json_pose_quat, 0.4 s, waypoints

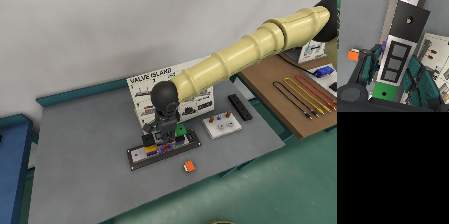R 678 -254 994, 1 0 -100, 80 -61 0, 51. Base. Camera 527 -21 1544, 30 -49 -82, -85 -53 2
{"arm": {"position": [0.678, -0.254, 0.994], "rotation": [0.000, -0.896, -0.444, -0.005], "gripper": 0.051}, "base": [0.000, 0.000, 0.000]}

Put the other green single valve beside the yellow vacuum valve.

{"arm": {"position": [0.679, -0.255, 0.971], "gripper": 0.041}}
